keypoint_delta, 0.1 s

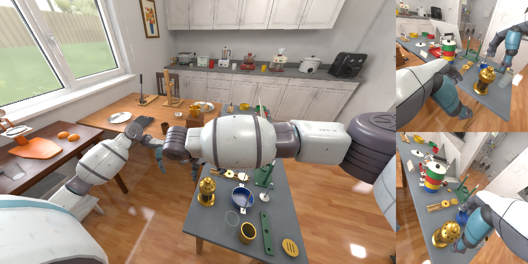R 42 488 366, 1 100 0, 94 -1 35, 97, tips 21 0 154, 30 117 155, 6 117 154. L -126 546 458, 35 77 -53, -83 0 -56, 86, tips 21 -5 154, 30 -112 154, 6 -112 154. Base. Camera 700, 0 59 81, 100 0 0

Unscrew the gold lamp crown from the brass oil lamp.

R500499501490501524512501476t500499500i500500500m500500500 L543528516494476477512474466t500501500i500500500m500500500 B500500500
